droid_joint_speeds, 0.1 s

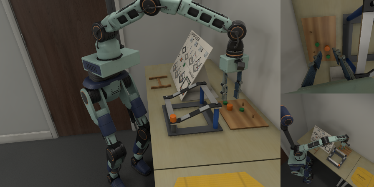R joints -8 63 22 57 -22 64 -122, 655 201 83, -1 0 -100, -50 -87 0, 45. Torso joints 383. Base. Camera 1054 -613 566, -70 55 -46, 66 75 -11

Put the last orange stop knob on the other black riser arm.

[-0.01, 0.10, -0.01, -0.06, -0.02, -0.04, -0.02, 0.70, -0.001, 0.000, 0.000, 0.00]
